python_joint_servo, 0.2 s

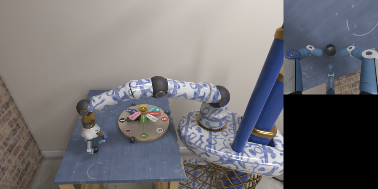R joints -35 64 -13 46 13 70 -22, 615 320 37, 2 2 -100, 68 73 2, 45, tips 0 -31 133, 26 15 133, -26 15 133. Torso joints 523. Base. Camera 174 814 784, 27 -77 -58, -95 -32 -2
arm.servo_j([-0.608, 1.118, -0.230, 0.798, 0.225, 1.223, -0.392])
arm.gripper.move(0.045)
arm.move_thumb(0.000, -0.031, 0.133)
arm.move_index(0.026, 0.015, 0.133)
arm.move_middle(-0.026, 0.015, 0.133)
torso.move(0.523)
base.move(0.000, 0.000, 0.000)

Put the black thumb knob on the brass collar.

arm.servo_j([-0.595, 1.156, -0.205, 0.766, 0.205, 1.239, -0.498])
arm.move_thumb(0.000, -0.030, 0.132)
arm.move_index(0.027, 0.015, 0.133)
arm.move_middle(-0.027, 0.015, 0.133)
